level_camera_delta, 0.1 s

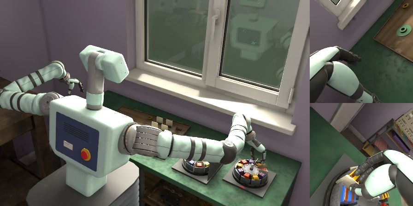R 491 946 1159, 2 100 0, 75 -2 -67, 14, tips 13 25 104, 20 54 105, 5 50 105. L -429 813 1550, 0 100 0, -58 0 -82, 81, tips 13 10 103, 18 -89 104, 3 -90 105. Base. Camera 1782, 1 49 87, 100 -1 0

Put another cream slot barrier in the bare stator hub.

R499475500500500500501t500501500i500498500m501502500 L500500500500500500500 B500500500
